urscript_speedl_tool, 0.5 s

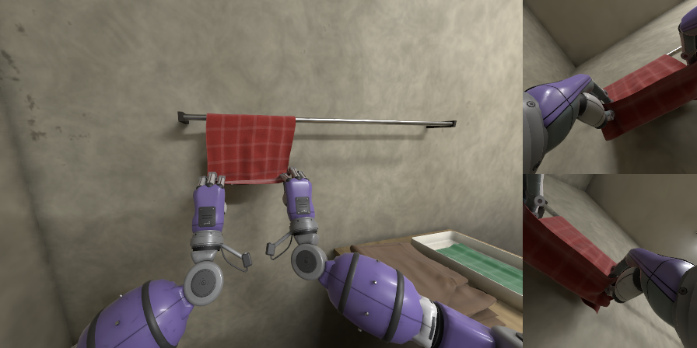R 68 112 491, -12 -23 96, 3 -97 -23, 0, tips 13 47 121, 24 49 124, 4 55 127, -12 47 122. L -111 115 443, -12 -23 96, -3 97 23, 0, tips 15 -49 120, 23 -55 125, 5 -53 125, -13 -49 122. Base. Head 0 12. Camera 467, 0 20 98, 100 0 0

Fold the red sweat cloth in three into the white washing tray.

speedl(in_tool([0.004, 0.122, -0.025, 0.22, 0.05, 0.02]), a=5) # right
rq_move(255) # right
set_thumb([0.000, 0.000, 0.000]) # right
set_index([0.000, 0.000, 0.000]) # right
set_middle([0.000, 0.000, 0.000]) # right
set_ring([0.000, 0.000, 0.000]) # right
speedl(in_tool([-0.003, -0.136, -0.031, -0.23, -0.05, 0.00]), a=5) # left
rq_move(255) # left
set_thumb([0.000, 0.000, 0.000]) # left
set_index([0.000, 0.000, 0.000]) # left
set_middle([0.000, 0.000, 0.000]) # left
set_ring([0.000, 0.000, 0.000]) # left
set_base([0.000, 0.000, 0.000])
set_head([0.00, 0.00])
